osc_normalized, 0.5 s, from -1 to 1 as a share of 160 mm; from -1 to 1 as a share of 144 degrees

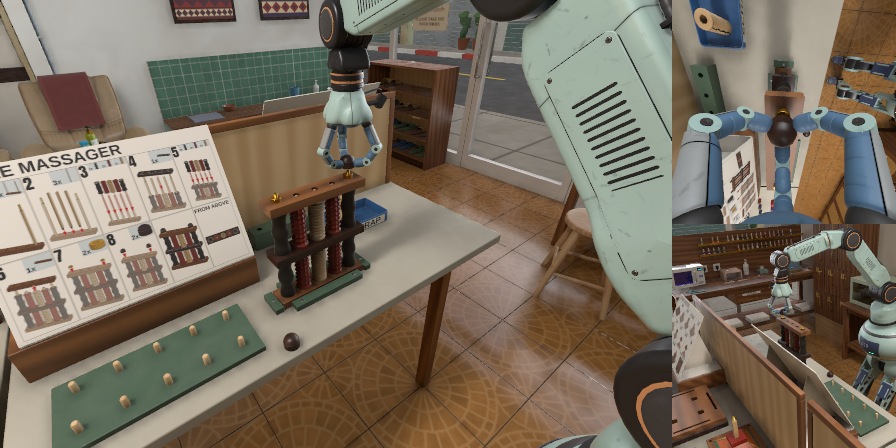R 549 -84 1092, -1 0 -100, -89 45 1, 26, tips 0 -22 131, 18 9 131, -19 9 131. Base. Camera 31 322 1360, 69 -50 -53, -59 -80 -2

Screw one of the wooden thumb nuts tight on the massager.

[-0.001, 0.004, -0.078, 0.000, 0.000, 0.000, 0.84, 0.000, 0.000, 0.000, 0.000, 0.000, 0.000, 0.000, 0.000, 0.000, 0.000, 0.000, 0.000]
